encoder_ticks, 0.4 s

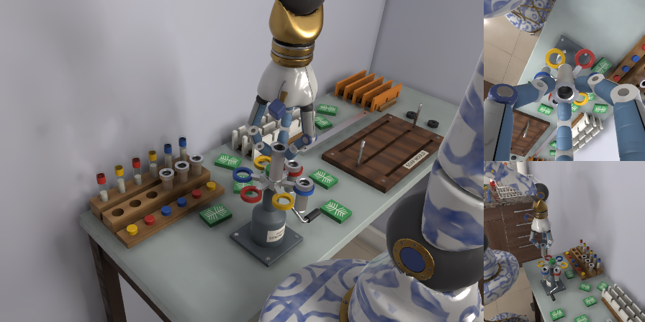R joints 6 -8 -6 129 -1 58 -12, 342 -67 265, 1 -1 -100, 100 0 1, 26, tips 0 -20 146, 19 11 146, -18 10 146. Torso joints 534. Base. Camera -12 408 653, 55 -60 -58, -71 -70 5
2121,1962,1976,3512,2035,2711,1911,26,0,-20,146,19,11,146,-18,10,146,534,0,0,2048

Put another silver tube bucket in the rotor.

2128,1955,1969,3557,2027,2679,1909,11,0,-10,142,7,2,140,-6,4,140,534,0,0,2048
